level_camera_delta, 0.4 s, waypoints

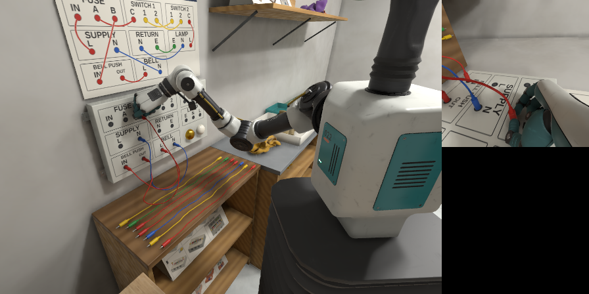R -299 281 773, -62 68 39, -54 -1 -84, 1, tips 18 34 106, 19 56 108, 7 45 63, -10 43 56, -22 42 51. Base. Camera 1404, 0 47 88, 100 0 0

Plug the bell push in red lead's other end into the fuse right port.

R492501506500500500499t501519489i503483489m500500500r500500500l500500500 B500500500
